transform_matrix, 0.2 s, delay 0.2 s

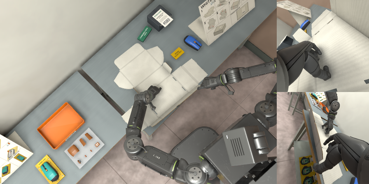R 355 -178 99, 7 10 -99, 60 79 12, 45, tips 13 0 101, 13 79 102, 5 37 63, -8 34 55, -18 33 50. L 530 48 1, 1 -1 -100, -18 98 -1, 25, tips 13 -13 90, 13 -65 91, 5 -37 63, -8 -34 56, -18 -33 50. Base. Camera 214 311 1540, 25 -12 -96, -63 -77 -7
right matrix: -0.794 0.604 0.067 0.355 0.608 0.788 0.099 -0.178 0.007 0.119 -0.993 0.099; gripper: 0.045; thumb: 0.013 0.000 0.101; index: 0.013 0.079 0.102; middle: 0.005 0.037 0.063; ring: -0.008 0.034 0.055; little: -0.018 0.033 0.050
left matrix: -0.985 -0.175 0.006 0.530 -0.175 0.985 -0.006 0.048 -0.004 -0.007 -1.000 0.001; gripper: 0.025; thumb: 0.013 -0.013 0.090; index: 0.013 -0.065 0.091; middle: 0.005 -0.037 0.063; ring: -0.008 -0.034 0.056; little: -0.018 -0.033 0.050
base: 0.000 0.000 0.000

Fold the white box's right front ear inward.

right matrix: -0.762 0.632 0.145 0.362 0.648 0.742 0.171 -0.209 0.000 0.224 -0.975 0.035; middle: 0.005 0.036 0.063; little: -0.017 0.033 0.050
left matrix: -0.984 -0.175 0.001 0.529 -0.175 0.984 0.005 0.048 -0.002 0.005 -1.000 -0.009; gripper: 0.032; thumb: 0.014 -0.011 0.091; index: 0.011 -0.075 0.095; middle: 0.005 -0.037 0.062; ring: -0.009 -0.034 0.055
